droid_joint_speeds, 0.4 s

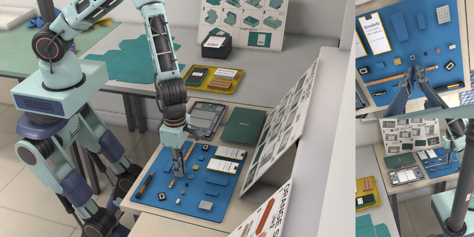R joints -15 51 -38 107 48 40 -52, 490 -119 809, 0 0 -100, 0 -100 0, 6. Torso joints 363. Base. Camera 889 -959 1642, -35 75 -57, 93 37 -8

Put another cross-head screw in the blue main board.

[-0.01, -0.02, -0.01, 0.01, -0.02, 0.01, 0.01, 0.94, 0.000, 0.000, 0.000, 0.000]
